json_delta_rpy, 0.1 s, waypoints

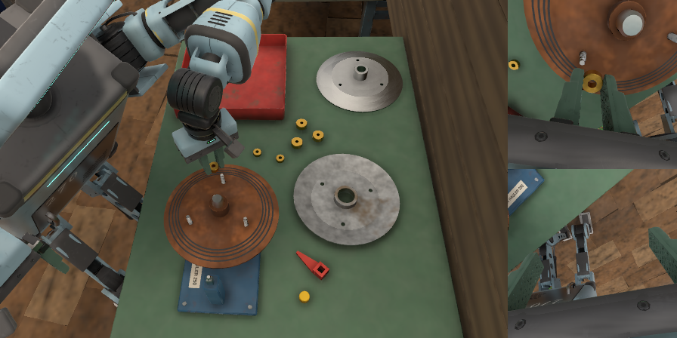R 354 -247 355, 0 0 -100, 0 -100 0, 110. L 376 134 193, 0 -1 -100, -49 -87 0, 19. Base. Camera 712 -211 882, -31 45 -84, 87 49 -6

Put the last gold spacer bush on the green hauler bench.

{"right": {"position": {"x": 0.1, "y": 0.0, "z": -0.3}, "rotation": {"roll": -0.1, "pitch": 0.0, "yaw": 0.0}}, "left": {"position": {"x": 0.0, "y": 34.3, "z": -0.5}, "rotation": {"roll": 0.4, "pitch": 0.1, "yaw": 3.1}, "grip": 0.00}, "base": {"forward": 0.2, "left": 0.4, "turn_left": 0.0}}
